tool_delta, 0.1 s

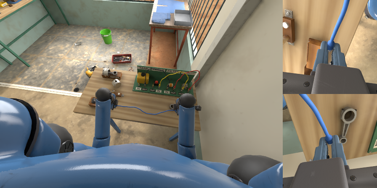R 252 693 288, 11 98 17, 2 -17 98, 12. L -196 694 326, -1 98 19, -13 18 -98, 12. Base. Camera 808, 0 85 52, 100 0 0

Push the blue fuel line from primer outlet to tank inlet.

R508514499496513509488 L508487500505513492488 B500500500
